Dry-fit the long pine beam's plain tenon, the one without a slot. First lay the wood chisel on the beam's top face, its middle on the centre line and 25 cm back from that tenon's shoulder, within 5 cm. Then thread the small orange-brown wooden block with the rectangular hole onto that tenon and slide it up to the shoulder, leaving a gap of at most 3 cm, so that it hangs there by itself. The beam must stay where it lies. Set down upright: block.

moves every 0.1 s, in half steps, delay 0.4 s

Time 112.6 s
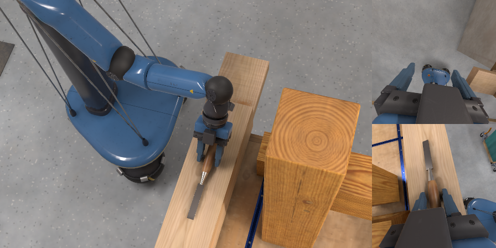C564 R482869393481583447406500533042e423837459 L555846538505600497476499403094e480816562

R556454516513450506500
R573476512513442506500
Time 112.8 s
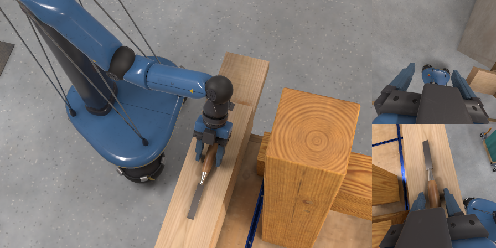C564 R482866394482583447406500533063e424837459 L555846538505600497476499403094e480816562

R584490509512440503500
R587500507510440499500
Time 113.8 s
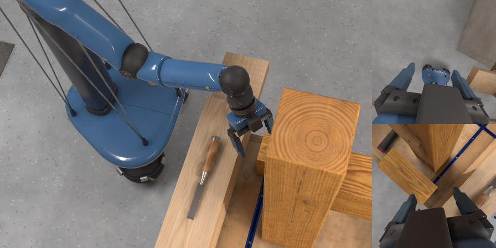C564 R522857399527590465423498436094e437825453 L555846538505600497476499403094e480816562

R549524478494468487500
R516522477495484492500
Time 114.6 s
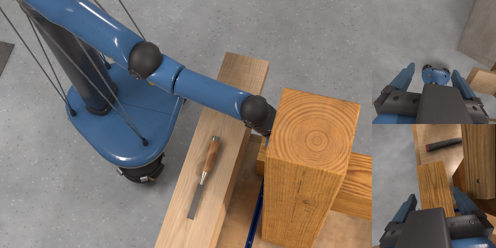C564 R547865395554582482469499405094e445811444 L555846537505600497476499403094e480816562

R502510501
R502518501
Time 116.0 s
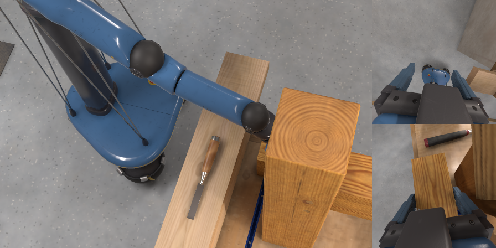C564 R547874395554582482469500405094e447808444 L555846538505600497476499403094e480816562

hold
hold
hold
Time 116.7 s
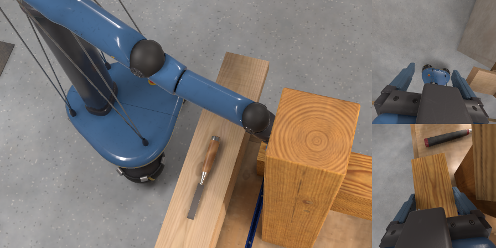C564 R547874395554582482469500405090e447807443 L555846538505600497476499403094e480816562

R499480502
R500466500
R501456498499500497500
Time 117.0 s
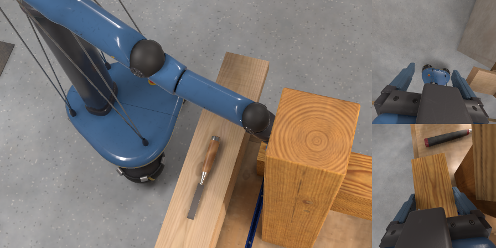C564 R547874395554582482469500405090e447807443 L555846538505600497476499403094e480816562

R500466500
R495478504
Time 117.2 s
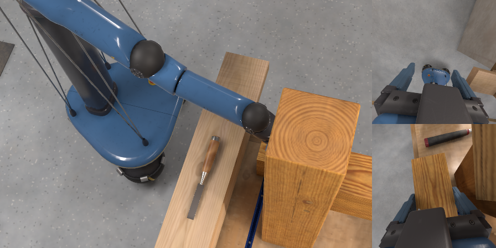C564 R547874395554582483469500405090e446808444 L555846537505600497476499403094e480816562

R496484502
hold
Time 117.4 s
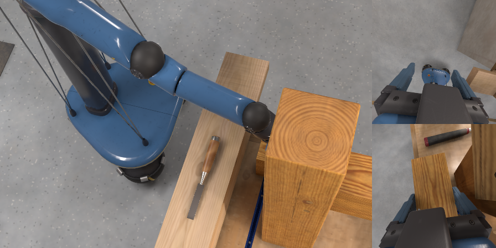C564 R547871395553583483469500405090e446809444 L555847537505600497476499403094e480816562

R501492503
R503490518
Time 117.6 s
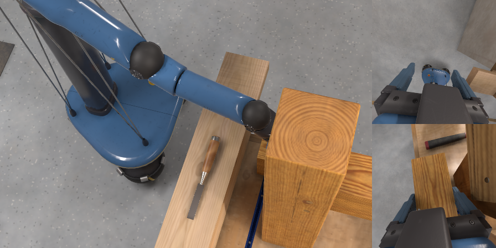C564 R547869395554583483469501405090e446810444 L555846537505600497476499403094e480816562

R506490539
R512490564
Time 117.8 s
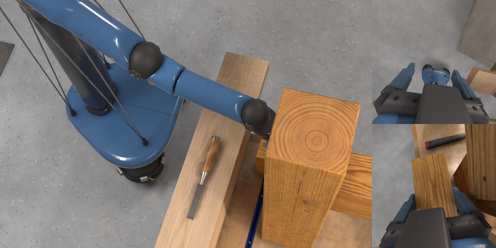C564 R547869395554582483469500405090e445810444 L555846537505600497476499403094e480816562

R517492583
R522492598500502500500
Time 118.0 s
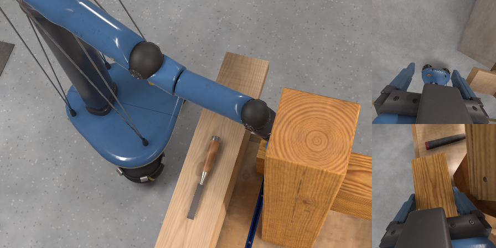C564 R547869396554582483469500405090e446810445 L555846537505600497476499403094e480816562

R522492601
R525492600
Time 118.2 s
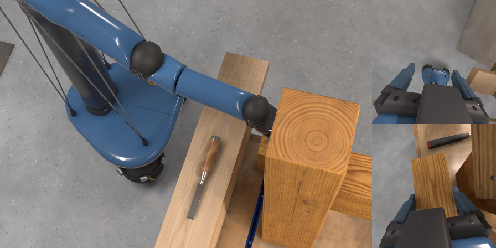C564 R549869403554582482469500405090e445813448 L555846537505600497476499403094e480816562

R523496599501500498500
R523494599
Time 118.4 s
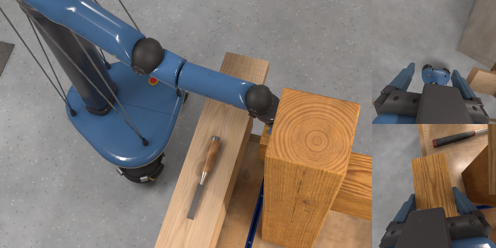C564 R551869410554583482468500405090e446815454 L555846537505600497476499403094e480816562

R523492599502500497500
R525490600504498498500
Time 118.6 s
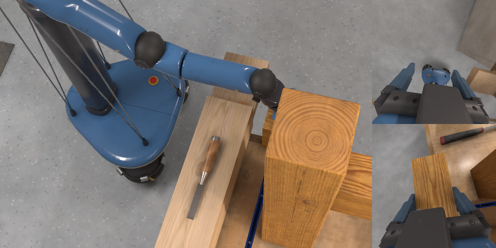C564 R554869422553583482467500405090e447816459 L555846538505600497476499403094e480816562

R525492600504498498500
R528494599
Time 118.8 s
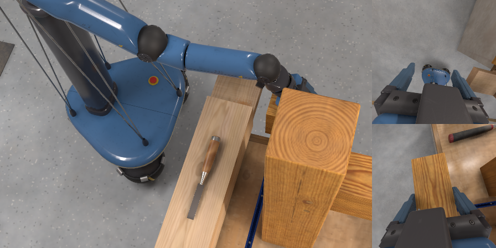C564 R557870433553583482467501406090e449816465 L555846537505600497476499403094e480816562

R528492599504500498500
R524492597
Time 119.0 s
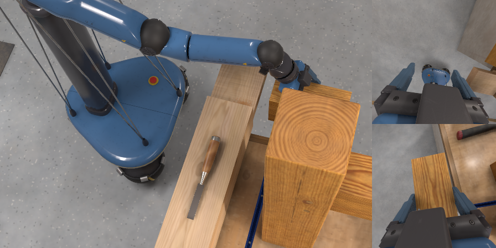C564 R560870443554582483467502406090e450815469 L555846537505600497476499403094e480816562

R519492594503500499500
R500492592504498498500
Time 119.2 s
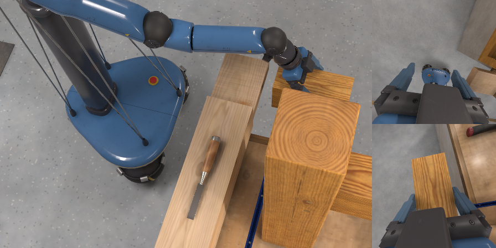C564 R564870454554582484467503406090e453812474 L555846537505600497476499403094e480816562

R479492588507498497500
R457496565506500499500 L494496501
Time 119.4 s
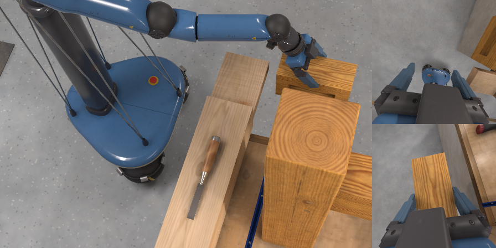C564 R567870465555582485467505406090e457807479 L555846538505600497476499403094e480816562

R444492538504500498500
R433494525503500495500
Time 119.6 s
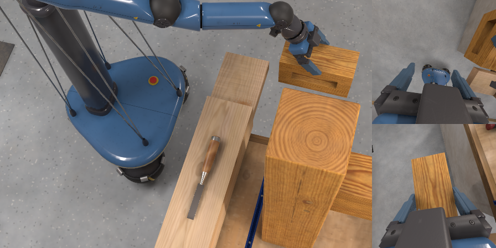C564 R569870476555582486467505406090e458805484 L555847538505600497476499403094e480816562

R421496522503500495500
R407494520505500496500
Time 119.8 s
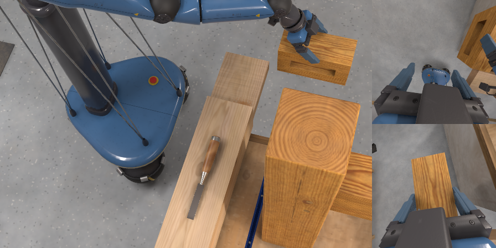C564 R566871485555583488467508406090e453813487 L555847538505600497476498403094e480816562

R399496520507500497500
R399496520505500496500
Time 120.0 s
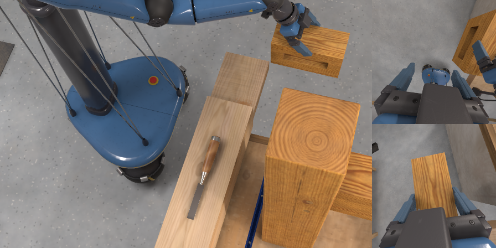C564 R560870489555583489467509406090e445822488 L555846538505600497476498403094e480816562

R402496517504502498500
R413496512
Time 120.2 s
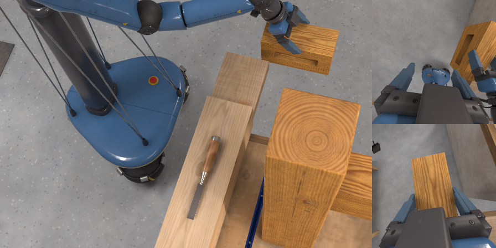C564 R551871491556582490468511406090e436831488 L555846537505600497476499403094e480816562

R434498508502504497500
R453498504
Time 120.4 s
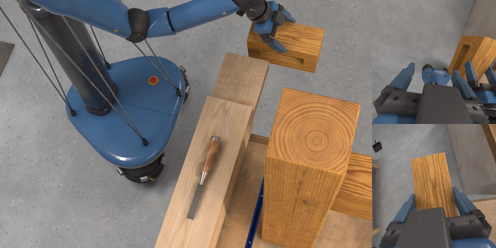C564 R540871493557582493468514406090e426838488 L555846538505600497476499403094e480816562

R472496499501502498500
hold
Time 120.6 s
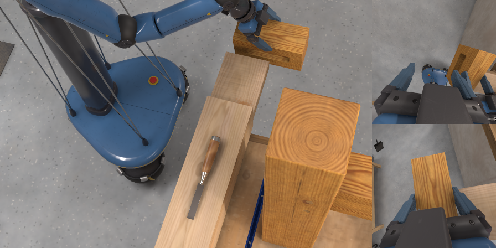C564 R530871495557582493467515407090e418843487 L555846538505600497476498403094e480816562

hold
hold
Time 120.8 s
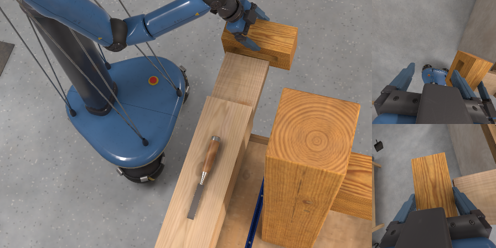C564 R523871496557582493466516407090e413845487 L555846538505600497476499403094e480816562

hold
hold
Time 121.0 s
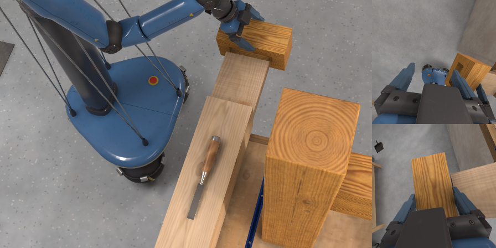C564 R521871496557582492465516408090e411845487 L555846538505600497476499403094e480816562

hold
R494490501501502498500
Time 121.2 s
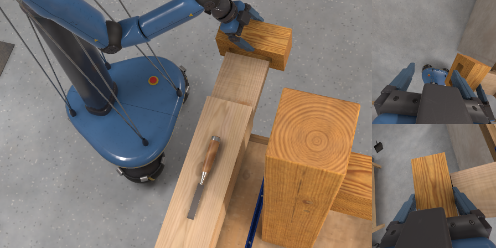C564 R521872496557582492465516408090e412845487 L555846538505600497476499403094e480816562

R493490503
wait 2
R494492494
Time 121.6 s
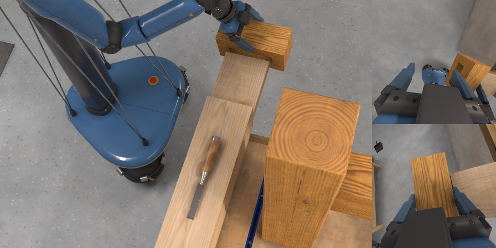C564 R521871496557582492465516408090e411845487 L555846538505600497476499403094e480816562

R492492486500498500500
R492492483
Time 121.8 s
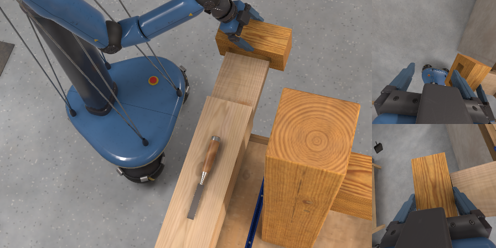C564 R521871496557582492464516408090e411845487 L555846538505600497476499403094e480816562

R492492486
R487492494
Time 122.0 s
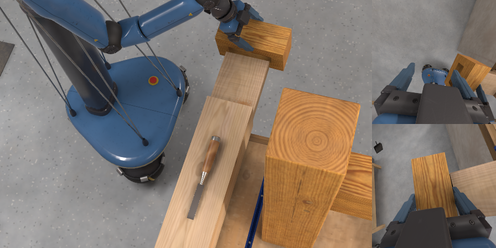C564 R521871496557582492464516408090e411845487 L555846538505600497476499403094e480816562

R486492501
R487494502501496498500
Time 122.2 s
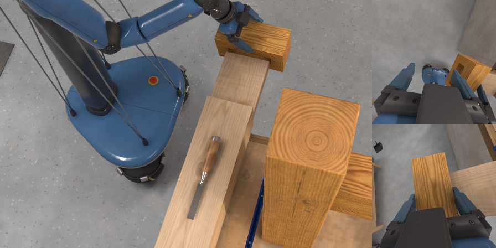C564 R520871494557582492465515408090e411846486 L555846538505600497476499403094e480816562

R488496500500494500500
R494502499
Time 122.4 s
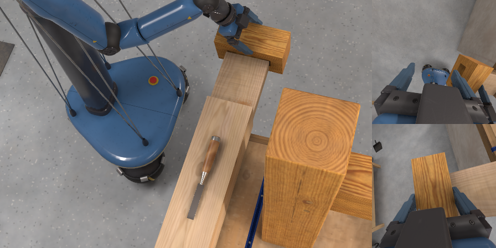C564 R520871493557582492465516408090e410846486 L555846538505600497476499403094e480816562

R496508500
R497504501496502502500
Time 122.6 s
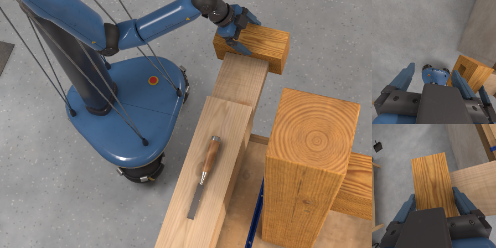C564 R519871493557582493466516407090e408847486 L555847538505600497476499403094e480816562

R496504502492500502500
R494504501485500505500
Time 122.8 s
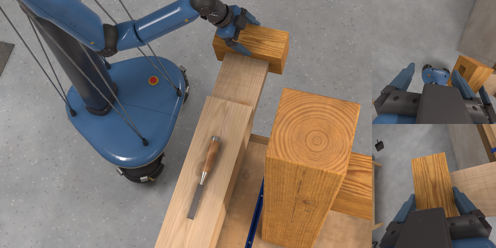C564 R518872492558581494468515406090e408847485 L555846538505600497476499403094e480816562

R495504497481500507500
R491500488482500506500
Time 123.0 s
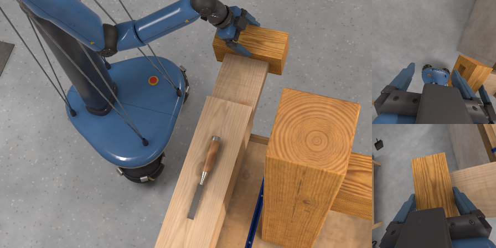C564 R519873492557582493468514406090e409846486 L555846538505600497476499403094e480816562

R489494484488500504500
R491490488493502503500
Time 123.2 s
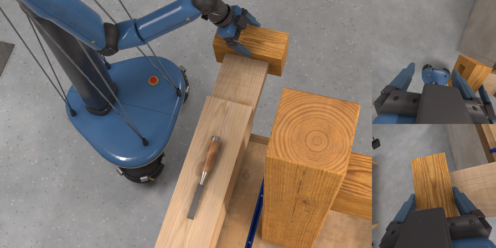C564 R519873493556582489468509406090e410846487 L555846538505600497476499403094e480816562

hold
hold
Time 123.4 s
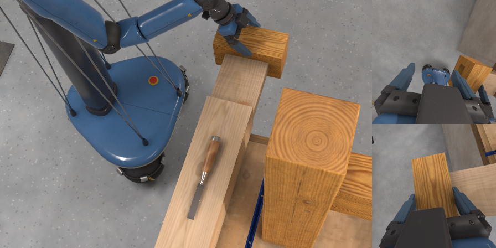C564 R518874492553583482468500405090e411846488 L555846538505600497476498403094e480816562

R491490488
R487490475
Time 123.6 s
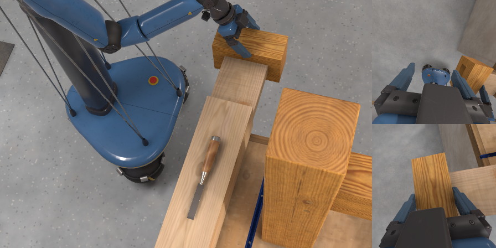C564 R518874490552583480468497405090e411846487 L555847538505600497476499403094e480816562

R482490461
R478492449
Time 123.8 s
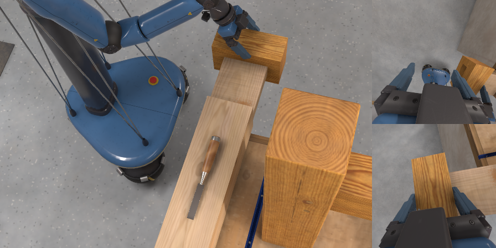C564 R518874490552583479467497406090e411846487 L555846538505600497476499403094e480816562

R475492442
R474492439
